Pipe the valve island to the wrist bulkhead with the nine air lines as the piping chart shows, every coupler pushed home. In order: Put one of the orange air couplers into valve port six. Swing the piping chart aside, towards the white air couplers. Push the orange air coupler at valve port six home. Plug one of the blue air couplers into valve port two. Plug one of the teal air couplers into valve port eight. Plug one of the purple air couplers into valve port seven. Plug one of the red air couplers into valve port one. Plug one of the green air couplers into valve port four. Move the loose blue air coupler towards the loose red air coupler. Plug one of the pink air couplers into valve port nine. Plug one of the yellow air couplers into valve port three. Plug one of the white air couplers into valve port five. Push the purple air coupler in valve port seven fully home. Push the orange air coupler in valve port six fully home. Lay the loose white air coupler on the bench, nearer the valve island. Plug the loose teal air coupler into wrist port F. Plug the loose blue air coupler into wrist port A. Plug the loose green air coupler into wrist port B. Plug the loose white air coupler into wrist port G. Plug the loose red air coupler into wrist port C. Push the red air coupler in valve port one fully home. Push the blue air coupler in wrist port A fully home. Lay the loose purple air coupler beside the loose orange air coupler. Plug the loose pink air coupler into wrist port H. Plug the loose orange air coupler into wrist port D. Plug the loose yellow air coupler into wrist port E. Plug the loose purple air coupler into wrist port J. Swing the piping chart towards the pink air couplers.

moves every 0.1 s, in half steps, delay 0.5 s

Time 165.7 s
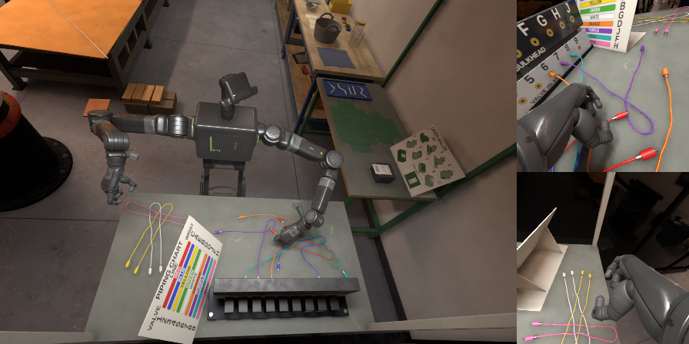C554 R406723361531594485454501411025t516519606i516574608m506544574r490540566l479539560e355711445 L572794362473593524567500574015t517474606i517432608m506456574r490459566l479461559e627723434

L500518500
hold
hold
hold
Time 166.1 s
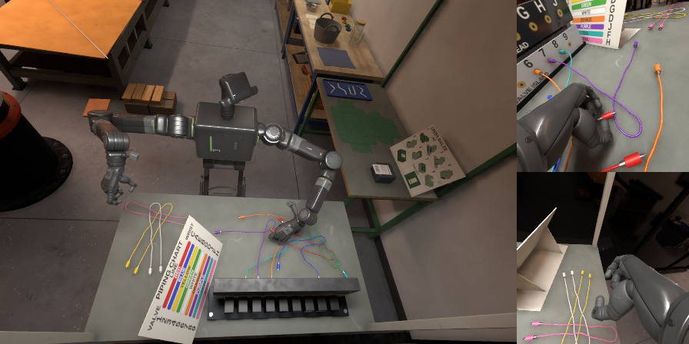C554 R406723361531594485454501411025t516519606i516574608m506544574r490540566l479539560e355711445 L567800366474593525568500574015t517474606i517432608m506456574r490459566l479461559e627724435

Lt500498500i500503500
L501500499t500495500i500505500
hold
Li500505500
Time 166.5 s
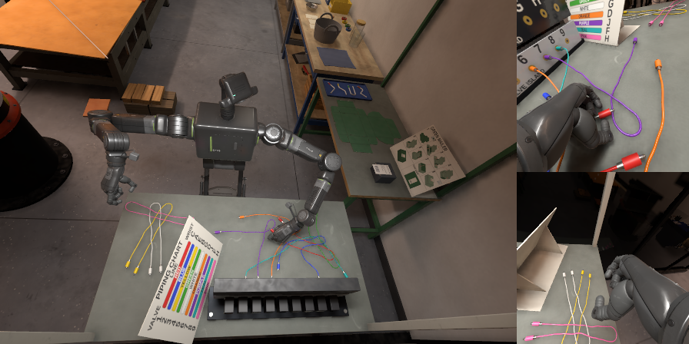C554 R406723361531594485454501411025t516519606i516574608m506544574r490540566l479539560e355711445 L567804366473593525568500574015t517474606i517432608m506456574r490459566l479461559e626726434

Lt500498500i501505500
Lt500498500i501505500
Lt500498500i501505500
Li500501500
Lt501496498i501505497m500500499r500500499l500500499
Lt502490495i502510494m500500497r500500497l501500498
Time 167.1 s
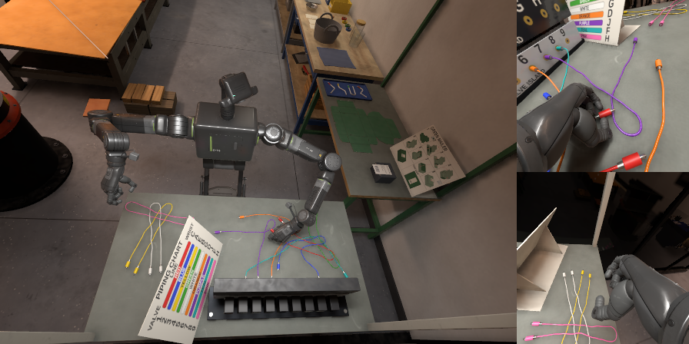C554 R406723361531594485454501411025t516519606i516574608m506544574r490540566l479539560e355711445 L567804366473593524568500574008t517469606i518438608m506456574r490459566l479461559e626726434

Lt501488493i502512492l501500497
L499496499t501493497i501508496m500500497r500500497
L500488500t500496498i500505497m500500497r500500497l501499497
L500478500m500500497r500500497
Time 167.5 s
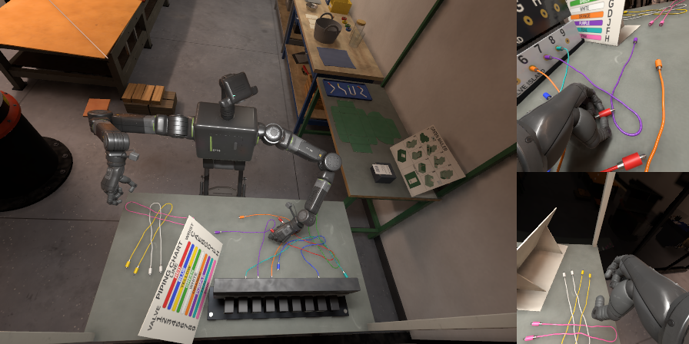C554 R406723361531594485454501411025t516519606i516574608m506544574r490540566l479539560e355711445 L567804366473593524568500574004t517468606i519442608m506456574r490459566l479461559e626726434

L500472500m500500497r500500497l500500498
L500464500i501506497m500500497r500500497l500500498
L500460500
L501470499m500500497r500499498l500499498
